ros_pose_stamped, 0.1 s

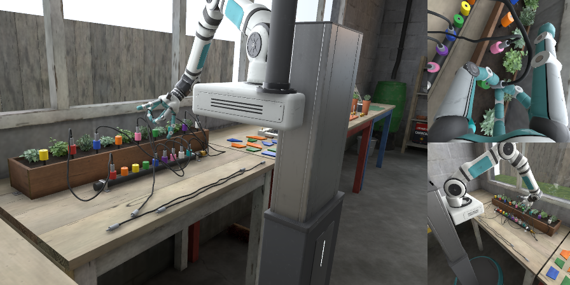R 646 -76 178, 26 65 -72, 93 -37 0, 10, tips 0 -13 133, 97 -32 142, 7 11 132, -7 11 133, -89 -29 145. Base. Camera -383 826 455, 59 -77 -25, -78 -62 5
pose: {position: {x: 0.6459, y: -0.0756, z: 0.1777}, orientation: {x: -0.767, y: -0.519, z: -0.312, w: 0.212}}
gripper: {position: 0.0102}
thumb: {thumb_x: 0.0000, thumb_y: -0.0129, thumb_z: 0.1327}
index: {index_x: 0.0974, index_y: -0.0316, index_z: 0.1417}
middle: {middle_x: 0.0072, middle_y: 0.0109, middle_z: 0.1321}
ring: {ring_x: -0.0067, ring_y: 0.0115, ring_z: 0.1328}
little: {little_x: -0.0892, little_y: -0.0292, little_z: 0.1448}
base: {forward: 0.0000, left: 0.0000, turn_left: 0.000}

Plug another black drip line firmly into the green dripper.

pose: {position: {x: 0.6453, y: -0.0757, z: 0.1689}, orientation: {x: -0.756, y: -0.513, z: -0.337, w: 0.227}}
gripper: {position: 0.0000}
thumb: {thumb_x: 0.0000, thumb_y: -0.0059, thumb_z: 0.1277}
index: {index_x: 0.0995, index_y: -0.0322, index_z: 0.1402}
middle: {middle_x: 0.0055, middle_y: 0.0068, middle_z: 0.1292}
ring: {ring_x: -0.0057, ring_y: 0.0025, ring_z: 0.1258}
little: {little_x: -0.0902, little_y: -0.0297, little_z: 0.1448}
base: {forward: -0.0001, left: 0.0000, turn_left: 0.000}
